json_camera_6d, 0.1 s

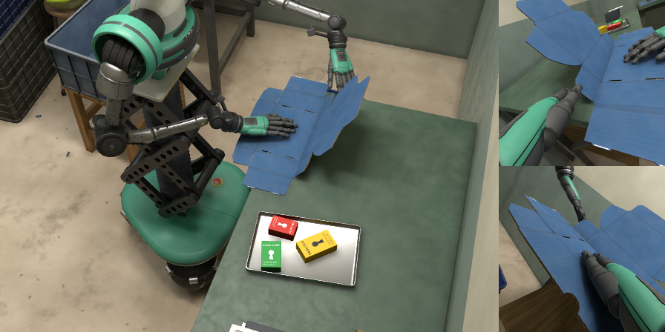R 61 -91 2166, 38 57 73, 91 -36 -20, 29, tips 55 104 74, 27 143 97, 4 153 102, -17 144 99, -40 123 85. L 281 -273 2252, -20 76 62, -33 -65 69, 29, tips 56 -104 74, 27 -143 97, 5 -153 102, -18 -145 98, -40 -123 85. Base. Camera 2409, -3 -64 -77
{"right": {"position": [0.061, -0.091, 2.166], "rotation": [-0.145, -0.744, 0.652, 0.912, -0.355, -0.203], "gripper": 0.029, "thumb": [0.055, 0.104, 0.074], "index": [0.027, 0.143, 0.097], "middle": [0.004, 0.153, 0.102], "ring": [-0.017, 0.144, 0.099], "little": [-0.040, 0.123, 0.085]}, "left": {"position": [0.281, -0.273, 2.252], "rotation": [-0.924, 0.068, -0.377, -0.327, -0.650, 0.686], "gripper": 0.029, "thumb": [0.056, -0.104, 0.074], "index": [0.027, -0.143, 0.097], "middle": [0.005, -0.153, 0.102], "ring": [-0.018, -0.145, 0.098], "little": [-0.040, -0.123, 0.085]}, "base": [0.000, 0.000, 0.000]}

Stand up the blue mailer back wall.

{"right": {"position": [0.056, -0.081, 2.177], "rotation": [-0.149, -0.746, 0.649, 0.937, -0.315, -0.147], "gripper": 0.014, "thumb": [0.056, 0.104, 0.074], "index": [0.026, 0.136, 0.105], "middle": [0.004, 0.138, 0.116], "ring": [-0.016, 0.142, 0.100], "little": [-0.039, 0.122, 0.085]}, "left": {"position": [0.254, -0.282, 2.252], "rotation": [-0.963, 0.075, -0.259, -0.237, -0.693, 0.681], "gripper": 0.029, "thumb": [0.056, -0.104, 0.074], "index": [0.027, -0.144, 0.097], "middle": [0.005, -0.153, 0.102], "ring": [-0.018, -0.144, 0.099], "little": [-0.040, -0.122, 0.085]}, "base": [0.000, 0.000, 0.000]}
